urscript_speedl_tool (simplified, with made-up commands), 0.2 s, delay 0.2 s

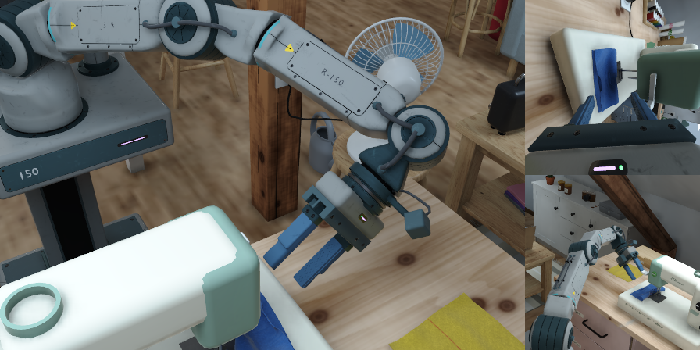R 32 526 473, -70 59 -40, -51 -81 -29, 67. Camera 1428, 0 62 78, 100 1 0

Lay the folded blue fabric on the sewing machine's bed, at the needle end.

speedl(in_tool([-0.021, -0.012, -0.090, 0.41, 0.00, 0.00]), a=5)
rq_move(68)
